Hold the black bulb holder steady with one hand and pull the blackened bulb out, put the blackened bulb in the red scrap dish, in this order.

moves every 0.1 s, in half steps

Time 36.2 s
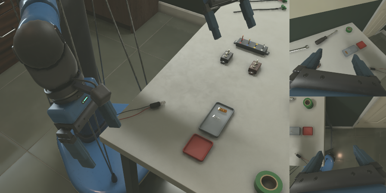C547 R475629338533593482460496408094e431594422 L557628427532564430407508465094e476592517

R500500500500500500468 L500500500500500500478
R502500505499494502500 L498500499500502500500
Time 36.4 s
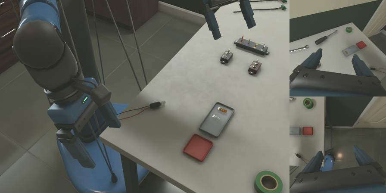C547 R475629338533593482460496408094e431594422 L557628427532564430407508466094e476592517

R503502511496484503500 L493502496503506499500
R508508524492464507500 L486508493506512501500
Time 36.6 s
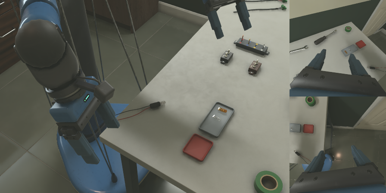C547 R476629340533593483469493405076e431594423 L556628426529565430405509469072e476592517

R511514540489442512500 L478512491510518503500
R514518555485422515500 L469516486512526502500
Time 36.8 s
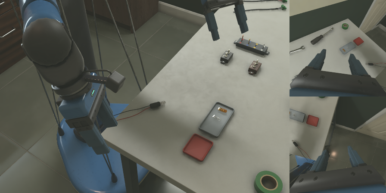C547 R477631343532594485487489401062e430594424 L554629426525568431404509474072e477592517

R517520563483408516500 L460522482514534503500
R520522566480402517500 L453524478514540503500
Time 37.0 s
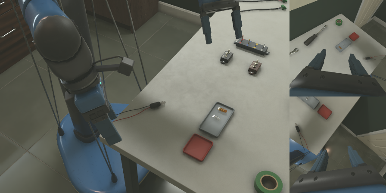C547 R479633350530595490522483404062e428594427 L550632424516572432401509487072e480593515

R520524566481400515500 L451526477514542503500
R518524566484400514500 L450528479512544504500
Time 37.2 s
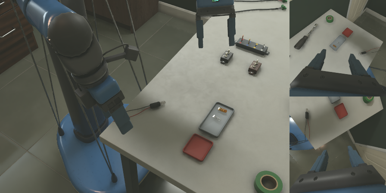C547 R481636358527596494558478421062e425593429 L544635421504575435400509504072e483593514

R517524563485400512500 L450526479509546505500
R519524564486400511500 L449528480509546505500
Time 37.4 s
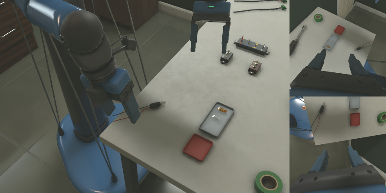C547 R483638365524597498584478450062e422592430 L539638419492578437403507521072e486594511

R519526564484398510500 L449528480508546506500
R518526561484398510500 L451528481505548507500
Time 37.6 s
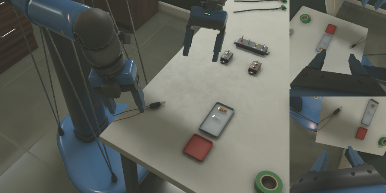C547 R485641372520598500597480488062e419592430 L533641417480579443408504538072e489594508

R518526561486398509500 L454528481502548505500
R519526559489398508500 L454530481499546506500
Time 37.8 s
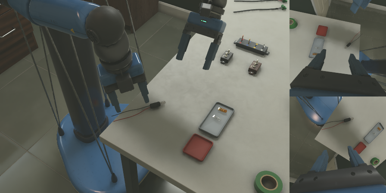C547 R487644379516599501595484527062e416592428 L528645414468579448416502555072e493595504

R517528558489398508500 L455530483498546508500
R520530558489398508500 L456532484497546510500
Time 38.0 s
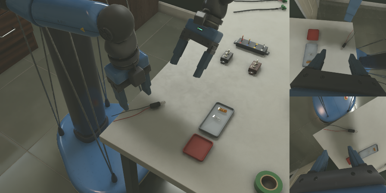C547 R490648387511599502571491569062e414592426 L521649412454577456431500572072e497595500

R518530557492400507500 L458534485494544511500
R519532555494398508500 L461534489494542512500
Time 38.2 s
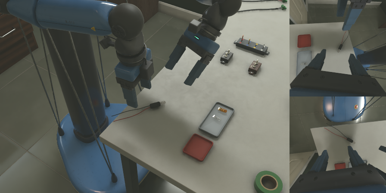C547 R492652393507600502540495592062e414592422 L517653410444574463444499583072e500594495

R518536552494398508500 L464534491494542512500
R518540548495406506500 L472532492492534512500
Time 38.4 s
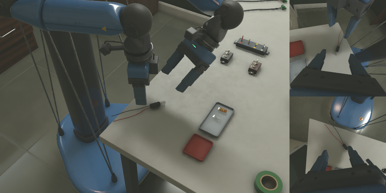C547 R493655397503600502511498599062e415593419 L514656410437571469454498589072e504593490

R519542541495418504500 L479532493493524510500
R515536528498444504500 L484528496495516504500
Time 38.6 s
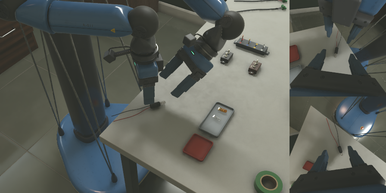C547 R496661403500600500474500596062e417593417 L511661409431567474465500594072e507592485

R510528516499472502500 L490518497
R504518509 L496510500500502500500
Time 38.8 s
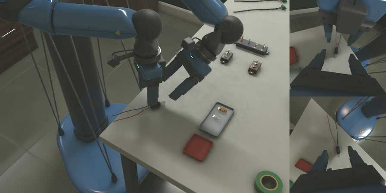C547 R497663404500600500467500594062e419593416 L510662409430567475467500594072e508592483

hold
L500500500
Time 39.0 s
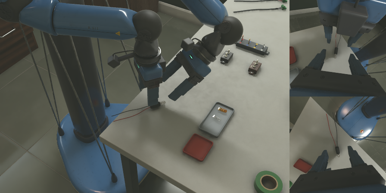C547 R497664404500600500467500594062e419593416 L510662409430567475467500594072e508592483

hold
R500500500500500500472 L500500500500500500486
R503504499 L498504499
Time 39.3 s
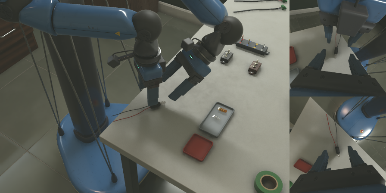C547 R497664404500600500467500594062e419593416 L510663409430567475467500594072e508592483

R504512500 L496510495
R507524499 L492520494
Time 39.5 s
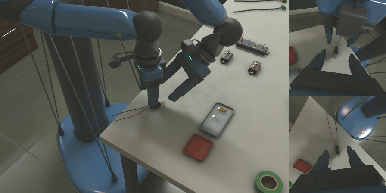C547 R497665404500600500467500594057e419594416 L509663408430567475467500594072e509591482

R512536499500498500500 L488534492500498500500
R510540498 L487538491
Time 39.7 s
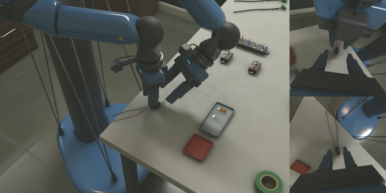C547 R499670404500600500466500594034e422594415 L508667407430567475466500594058e510591481

R505536498 L489534494
R503528499 L493526496
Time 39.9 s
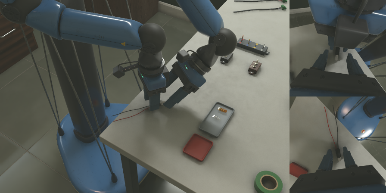C547 R499674404500600500466500594034e423594415 L507671407430567475466500594058e511590478

R502520501 L495520497
R499512502 L496512498
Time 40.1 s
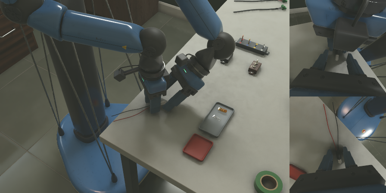C547 R499676404500600500466500594034e424594415 L506673406430567475466500594058e511589477

L500504500
hold
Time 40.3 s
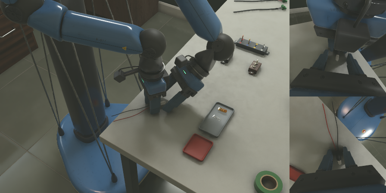C547 R499677404500600500466500594034e424594415 L506674406430567475466500594058e512589476

hold
R500500500500500500466 L500500500500500500460
L500500500500500500460
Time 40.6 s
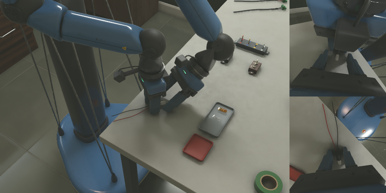C547 R499677404500600500466500594034e424594415 L506674406430567475466500594058e512589476

L500498500500500500460
hold
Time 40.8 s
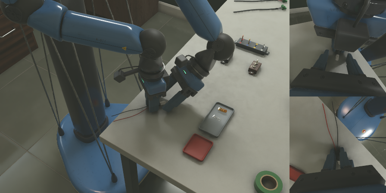C547 R499677404500600500466500594015e424594415 L506674406430567475466500594048e512589476

L499500502500500500460
L499500502500500500466
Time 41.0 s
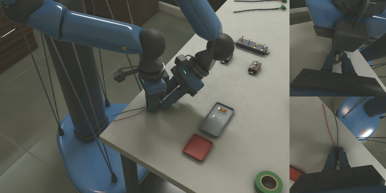C547 R499677404500600500466500594014e424594415 L506674406430567475466500594020e512589476

L500500500
hold
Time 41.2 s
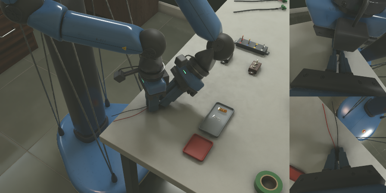C547 R499677404500600500466500594014e424594415 L506674406430567475466500594009e512589476

hold
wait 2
L504500502500500500497
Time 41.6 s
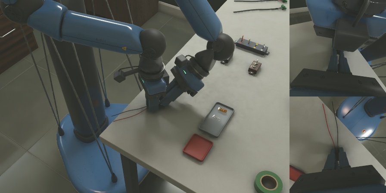C547 R499677404500600500466500594014e424594415 L506674406430567475466500594009e512589476

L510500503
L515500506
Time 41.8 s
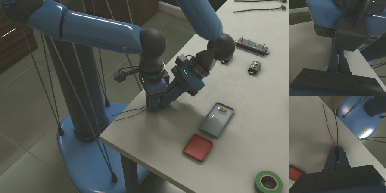C547 R500677404500600500466500594014e424594415 L506674406430567475466500594009e512589476

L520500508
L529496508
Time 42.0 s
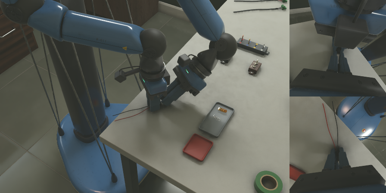C547 R500677404500600500466500594014e424594415 L508674407430566475466500594009e513589476

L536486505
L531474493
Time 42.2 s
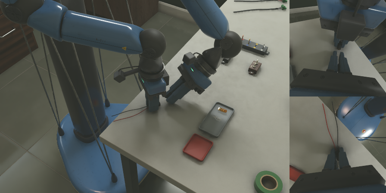C547 R499677404500600500466500594014e424594415 L512673408430567475466500594009e514588476

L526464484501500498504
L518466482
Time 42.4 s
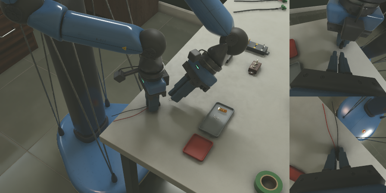C547 R499677404500600500466500594014e424594415 L514670407430567475466500594010e515588476

L509478487
L504488493
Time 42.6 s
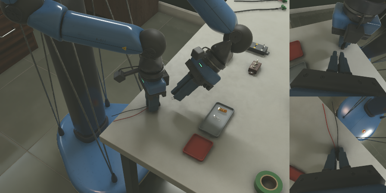C547 R499677404500600500466500594014e424594415 L516666405430567475466500594009e515588475

hold
hold
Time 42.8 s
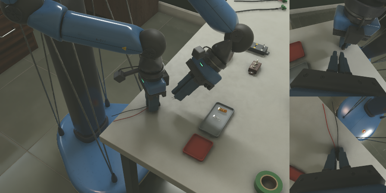C547 R499677404500600500466500594014e424594415 L517666404430567475466500594009e515588475

hold
hold
R500500500500500500540 L502496488500498500500
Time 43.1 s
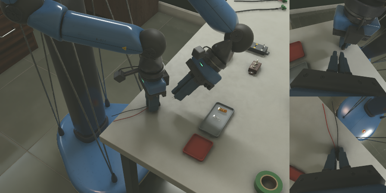C547 R499677404500600500466500594014e424594415 L517666404430567475466500594009e515588475

R500500500500500500540 L507492470501494498500
R500500500500500500540 L515490445505480491500
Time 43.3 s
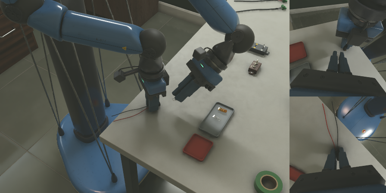C547 R499677404500600500466500594014e424594415 L517665401431568474464500593009e516587473

R500500500500500500540 L523492424508462484500
R500498500500500500539 L527494417512450477500
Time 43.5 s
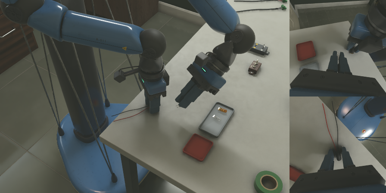C547 R499677404500600500466500594035e424594415 L520664393439572467452499588009e515587472

L529498418514442473500
R499488502501500498500 L531506419512438472500
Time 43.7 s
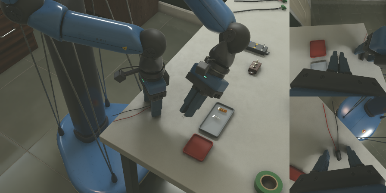C547 R499677404500600500466500594054e424594415 L522664386450578462439499579009e513587471

R497478501500500496500 L533514418512440472500
R496466500498500483500 L530526425509454478500
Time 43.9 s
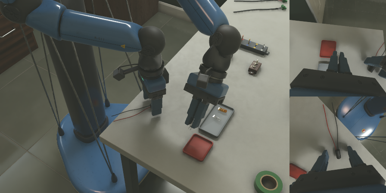C547 R499674404501600500466501594060e422594415 L526666375472585456419504559009e511586468

R491456500496500469500 L521538439506470485500
R483450502496500460500 L512536464504484493500
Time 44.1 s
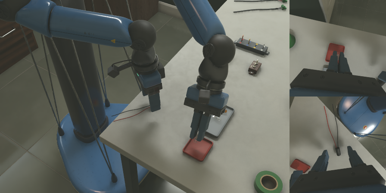C547 R498670404513599498466506594060e414593416 L529670368482588455413507549009e512582460

R476450503494500456500 L505526487
R470454505493500458500 L501514498
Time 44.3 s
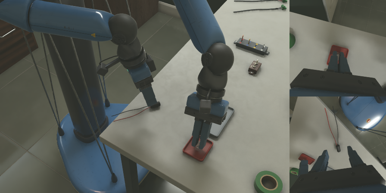C547 R496664404528596496468514594060e402589418 L529673366484588456412508547009e513579455

R472458506495500461500
R479470505497500471500 L501500503
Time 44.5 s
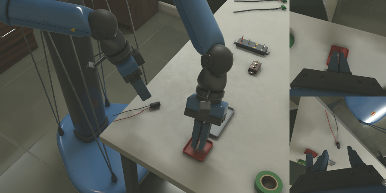C547 R493661405539592494470519593060e392584420 L529674366484588456412508547009e514579455

R486482502498500483500
R494492499498500490500
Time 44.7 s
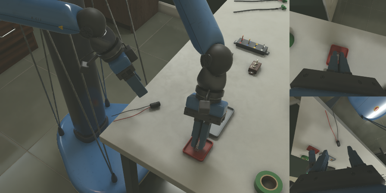C547 R491658405547588493472522593060e387582420 L529674366484588456412508547009e514579455

hold
R500502500500500500500
